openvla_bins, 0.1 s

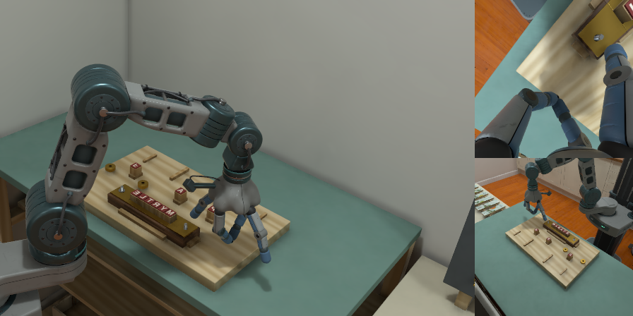R -16 172 1344, -9 84 54, 63 -37 68, 0, tips 0 -5 157, 105 0 152, 0 9 157, -100 0 154. Camera 956, 10 -84 -53

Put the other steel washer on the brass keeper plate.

118 123 132 131 94 107 0 128 128 128 127 128 129 128 128 128 128 128 128
